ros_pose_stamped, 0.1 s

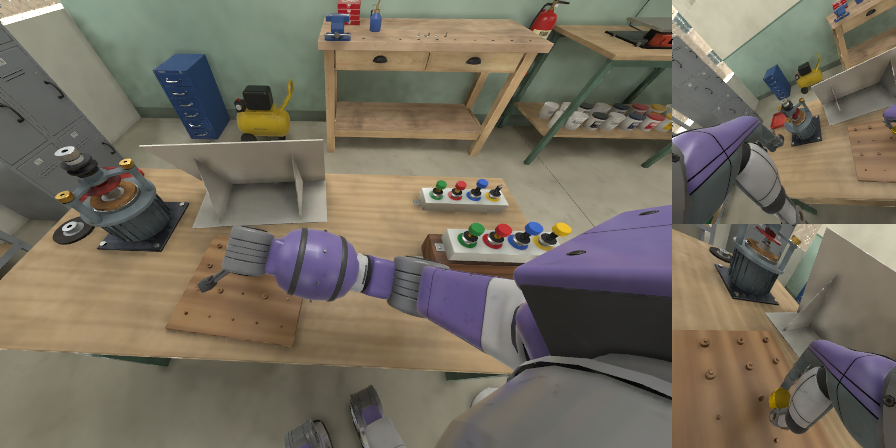R 470 52 60, 0 0 -100, 99 14 0, 14, tips 15 26 124, 15 65 125, 7 45 63, -10 43 56. L 339 382 429, 0 0 -100, -100 0 0, 96, tips 15 12 123, 21 -106 124, 4 -106 125, -12 -107 122. Base. Head -24 53. Camera 146 -30 567, 55 -25 -80, -41 -91 0
right_pose: {position: {x: 0.4700, y: 0.0523, z: 0.0602}, orientation: {x: 0.655, y: 0.755, z: 0.002, w: 0.001}}
right_gripper: {position: 0.0138}
right_thumb: {thumb_x: 0.0152, thumb_y: 0.0260, thumb_z: 0.1242}
right_index: {index_x: 0.0153, index_y: 0.0650, index_z: 0.1252}
right_middle: {middle_x: 0.0065, middle_y: 0.0446, middle_z: 0.0630}
right_ring: {ring_x: -0.0103, ring_y: 0.0425, ring_z: 0.0561}
left_pose: {position: {x: 0.3389, y: 0.3824, z: 0.4292}, orientation: {x: 0.707, y: -0.707, z: 0.001, w: 0.000}}
left_gripper: {position: 0.0960}
left_thumb: {thumb_x: 0.0151, thumb_y: 0.0120, thumb_z: 0.1231}
left_index: {index_x: 0.0211, index_y: -0.1057, index_z: 0.1242}
left_middle: {middle_x: 0.0040, middle_y: -0.1062, middle_z: 0.1253}
left_ring: {ring_x: -0.0125, ring_y: -0.1069, ring_z: 0.1215}
base: {forward: 0.0000, left: 0.0000, turn_left: 0.000}
head: {pan: -0.420, tilt: 0.926}

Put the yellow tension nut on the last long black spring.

right_pose: {position: {x: 0.4706, y: 0.0488, z: 0.0652}, orientation: {x: 0.656, y: 0.755, z: 0.002, w: 0.001}}
right_gripper: {position: 0.0004}
right_thumb: {thumb_x: 0.0159, thumb_y: 0.0393, thumb_z: 0.1202}
right_index: {index_x: 0.0172, index_y: 0.0515, index_z: 0.1214}
right_middle: {middle_x: 0.0066, middle_y: 0.0448, middle_z: 0.0628}
right_ring: {ring_x: -0.0102, ring_y: 0.0427, ring_z: 0.0558}
left_pose: {position: {x: 0.3389, y: 0.3825, z: 0.4294}, orientation: {x: 0.707, y: -0.707, z: 0.001, w: 0.000}}
base: {forward: -0.0001, left: -0.0001, turn_left: 0.000}
head: {pan: -0.423, tilt: 0.926}
